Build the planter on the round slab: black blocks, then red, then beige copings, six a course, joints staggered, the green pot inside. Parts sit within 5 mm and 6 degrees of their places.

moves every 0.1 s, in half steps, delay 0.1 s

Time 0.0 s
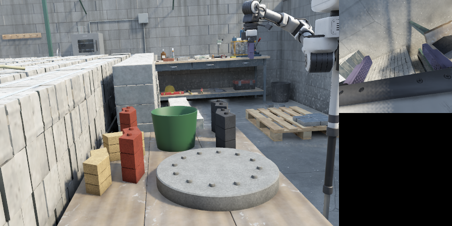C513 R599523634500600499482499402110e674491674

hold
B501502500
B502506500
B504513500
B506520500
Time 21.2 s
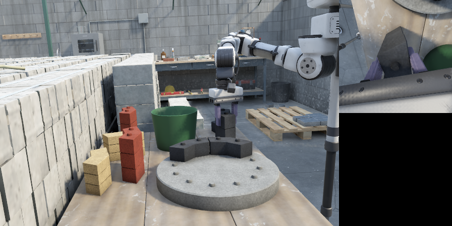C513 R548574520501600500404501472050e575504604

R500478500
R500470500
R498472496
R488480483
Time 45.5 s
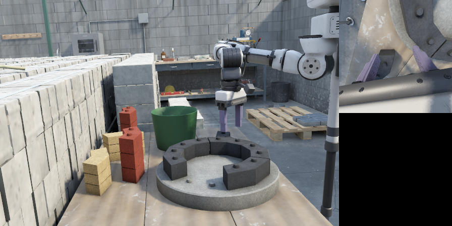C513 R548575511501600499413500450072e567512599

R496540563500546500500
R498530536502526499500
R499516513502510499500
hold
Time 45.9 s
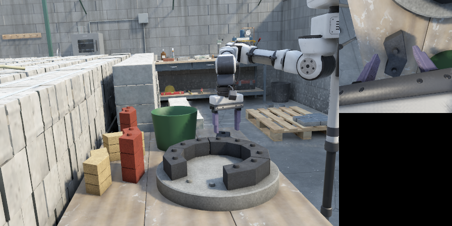C513 R548582520501600499404501472072e574515606

hold
hold
R500522500
R500546500500502500500
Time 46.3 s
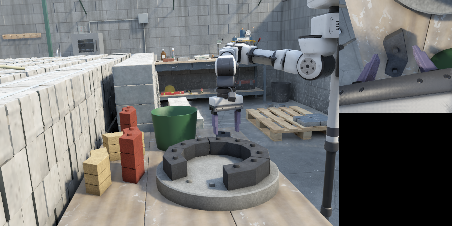C513 R548583520501600499404501472072e574515606

R499560498
R499560498501500502465
R500546500
R500528500
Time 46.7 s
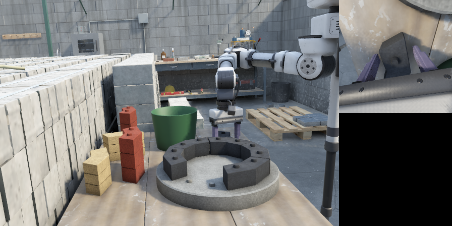C513 R548596520501600500404500472058e572521605

R500512500
hold
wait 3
R500492500
R500476500
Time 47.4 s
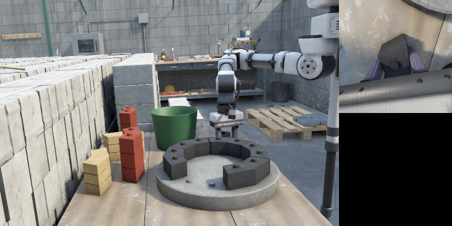C513 R548596520501600499404500472050e572521605

R500446500
R499420498500500500500
R499402492
R496402480
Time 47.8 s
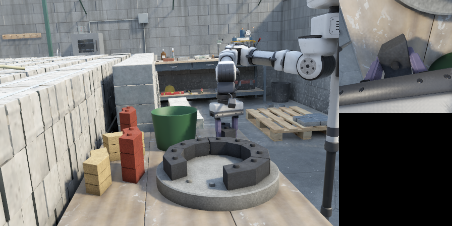C513 R548582519501600499404500473050e573514605

R488422453
R478448424
R471474397e427488405
R466488382e422500390
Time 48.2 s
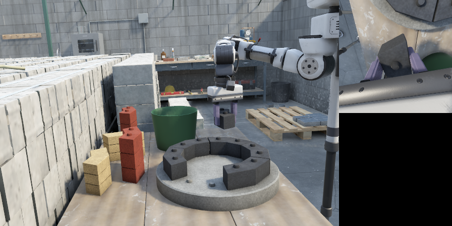C513 R544571505501600499404501473050e563508593

R465496373501498502500e428500379
R464498372501492502500
R464498372501472502500
R464496372501448502500
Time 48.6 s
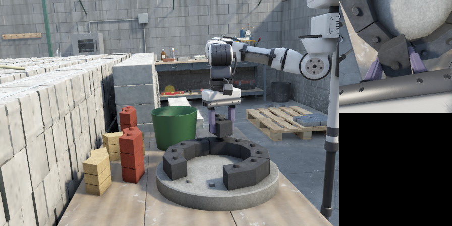C513 R535571475501600500409501459050e550509567

R465498373501426502500
R465498373501414502500
R463498374501410502500
R463496374501412502500
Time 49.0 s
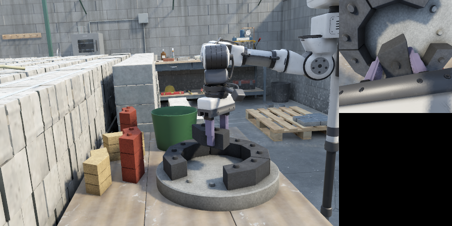C513 R527571448501600500449501414050e545513540

R467500383501430502500
R470502395501450502500
R476502425499472503500
R485500454
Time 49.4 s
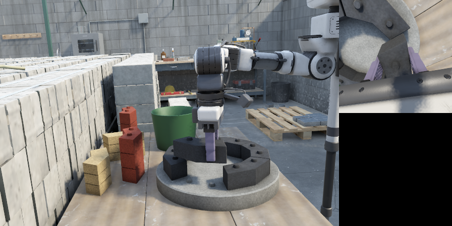C513 R522572429502600500478500403050e548516516

R489498481
R496496495501500502500
hold
hold
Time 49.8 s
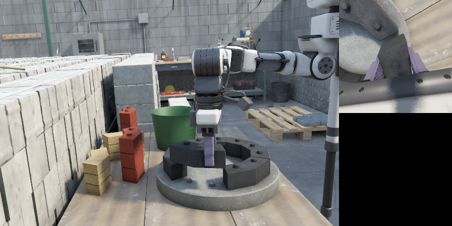C513 R521572428501600500478500402050e549516513

hold
R498496501502500504500
R500506500
R501526502
R502542504
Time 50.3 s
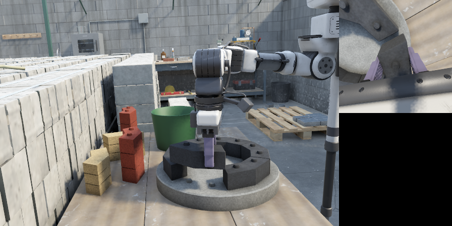C513 R521575428500600500478501402050e548517513

R503548507
R503542507
R502534506
R502526504500500500522
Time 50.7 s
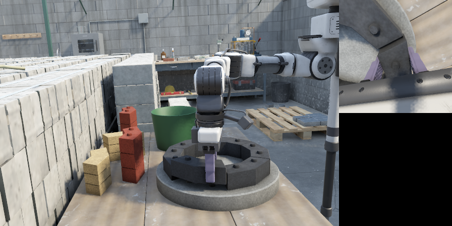C513 R522585429500600500478500403050e547522514

R501518502
R500508500
R500502500
hold
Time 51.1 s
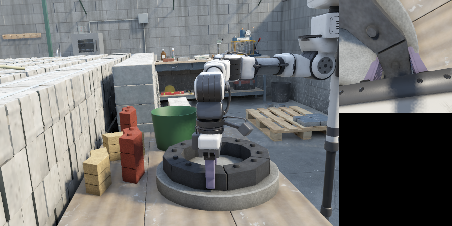C513 R522587429501600500478500403066e547523515

hold
hold
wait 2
R500492500
R500480500
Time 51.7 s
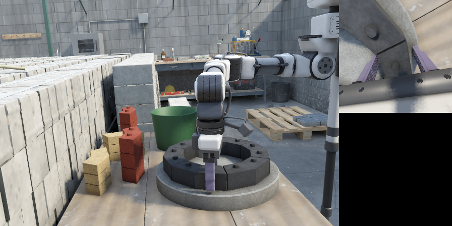C513 R522587429500600500478501403072e547523515

R500460500
R500442500
R500426500
R502416499
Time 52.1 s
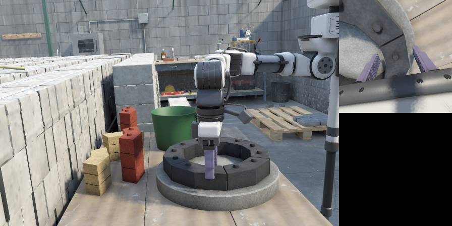C513 R521576429500600500478500403072e548517515

R503420501
R503432501
R500452500
R500472500
